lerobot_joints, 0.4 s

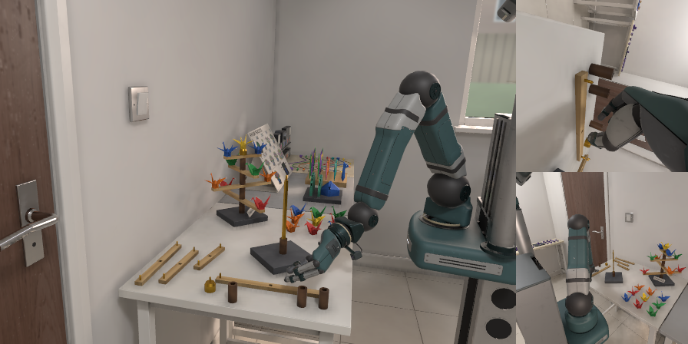R joints -52 27 132 -44 -68, 419 417 46, 83 15 -54, -17 98 1, 15, tips 15 25 124, 15 68 125, 7 43 74. Torso joints 480. Base. Camera 193 1266 506, 34 -91 -23, -93 -36 3
{"j1.pos": -52.0, "j2.pos": 27.0, "j3.pos": 132.1, "j4.pos": -44.0, "j5.pos": -68.4, "grip.pos": 16, "thumb_x.pos": 15.0, "thumb_y.pos": 25.4, "thumb_z.pos": 124.2, "index_x.pos": 15.4, "index_y.pos": 68.3, "index_z.pos": 125.3, "middle_x.pos": 6.5, "middle_y.pos": 43.2, "middle_z.pos": 74.1, "t1.pos": 479.8, "forward.pos": 0.0, "left.pos": 0.0, "turn_left.pos": 0.0}

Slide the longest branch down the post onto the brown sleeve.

{"j1.pos": -52.2, "j2.pos": 29.1, "j3.pos": 131.1, "j4.pos": -45.0, "j5.pos": -69.4, "grip.pos": 16, "thumb_x.pos": 14.8, "thumb_y.pos": 26.0, "thumb_z.pos": 124.3, "index_x.pos": 15.3, "index_y.pos": 68.1, "index_z.pos": 125.2, "middle_x.pos": 6.5, "middle_y.pos": 43.2, "middle_z.pos": 74.3, "t1.pos": 479.8, "forward.pos": 0.0, "left.pos": 0.0, "turn_left.pos": 0.0}
